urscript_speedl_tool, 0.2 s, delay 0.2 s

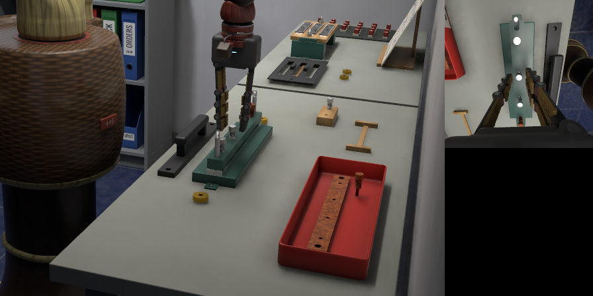R 44 478 1385, 0 100 0, -96 0 28, 32. Base. Camera 574, 2 36 93, 100 -5 0

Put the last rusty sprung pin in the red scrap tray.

speedl(in_tool([-0.177, 0.005, -0.094, 0.00, 0.00, 0.00]), a=5)
rq_move(194)
set_base([0.000, 0.000, 0.00])
